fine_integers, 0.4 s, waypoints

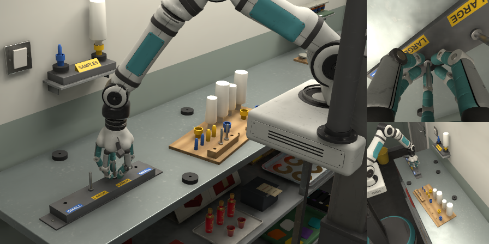R 532 319 53, 6 0 -100, 100 1 6, 25, tips 0 -22 146, 21 -6 146, 12 16 147, -11 16 147, -19 -6 146. Base. Camera -490 1265 865, 57 -70 -42, -76 -64 4
53173,31938,5255,21879,22005,641,2486,0,-2152,14636,2055,-594,14597,1198,1629,14696,-1145,1585,14656,-1900,-601,14623,0,0,0

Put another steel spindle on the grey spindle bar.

53160,31972,6282,21879,22005,643,2790,0,-2256,14635,2066,-651,14626,1295,1781,14717,-1267,1709,14677,-2048,-658,14649,-1,-4,0
